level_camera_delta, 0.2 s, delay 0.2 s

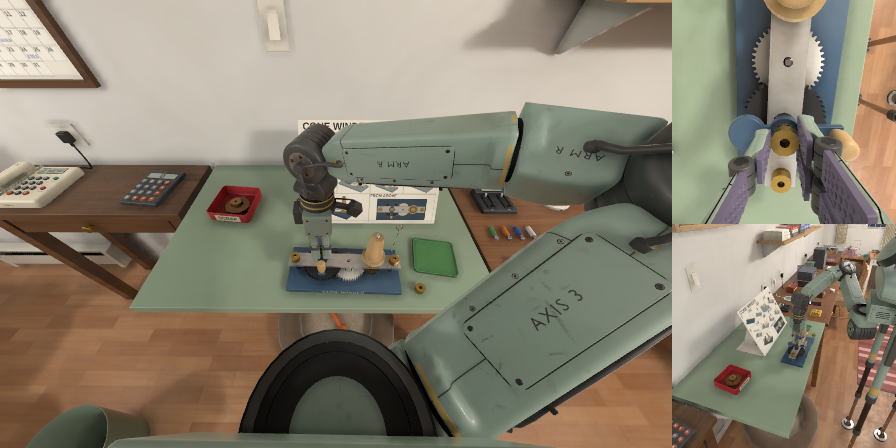R -34 433 306, 0 100 0, 3 0 -100, 22. Base. Head 1 49. Camera 544, 0 75 66, 100 0 0

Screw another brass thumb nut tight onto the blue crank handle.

R500501500500435500511 E500500
